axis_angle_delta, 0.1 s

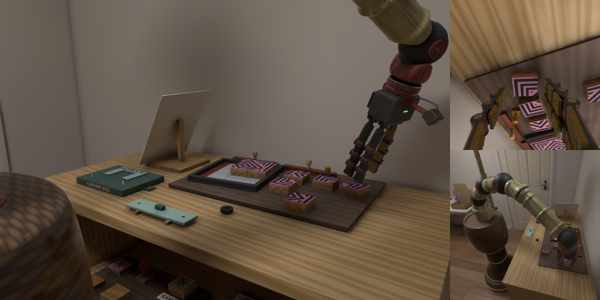R 793 -158 82, 5 34 -94, -99 15 0, 61. Base. Camera 14 -480 319, 70 68 -24, 69 -72 -1

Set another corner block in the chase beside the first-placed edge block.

position: 0.1 0.5 -0.9; rotation: -0.41 -0.41 -0.81 0.1
base: 0.0 0.0 0.0
